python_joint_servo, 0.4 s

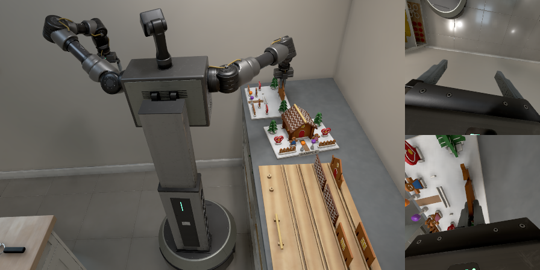R joints 91 50 -119 56 -67 15 -88, 558 -573 120, 0 0 -100, 12 -99 0, 7. L joints -31 130 24 114 -63 25 139, 441 453 333, 0 0 -100, 0 100 0, 110. Torso joints 905. Base. Camera -1049 -329 1189, 73 14 -67, 10 -99 -10
right.servo_j([1.594, 0.872, -2.069, 0.981, -1.172, 0.269, -1.532])
right.gripper.move(0.007)
left.servo_j([-0.542, 2.272, 0.422, 1.987, -1.102, 0.436, 2.430])
left.gripper.move(0.110)
torso.move(0.905)
base.move(0.000, 0.000, 0.000)

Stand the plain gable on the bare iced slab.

right.servo_j([1.573, 0.865, -2.068, 0.967, -1.154, 0.271, -1.533])
right.gripper.move(0.005)
